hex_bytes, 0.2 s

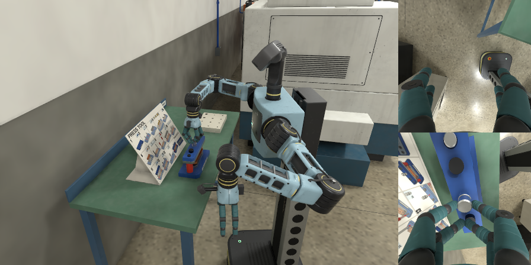R -54 714 1251, -4 100 -8, 89 0 -46, 20, tips 18 -18 131, 19 19 131, -19 7 127, -19 -7 127. L 72 657 656, 0 100 0, -1 0 100, 112, tips 19 66 131, 19 -66 131, -19 -66 131, -19 66 131. Base. Camera 1738, -1 47 88, 100 3 0

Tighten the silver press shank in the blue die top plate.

8107A280187E7FED81F3E7FD8188008007E67F38007EC7FD8008187F2800800800800800800000800800800800800800800800800800800800800800800
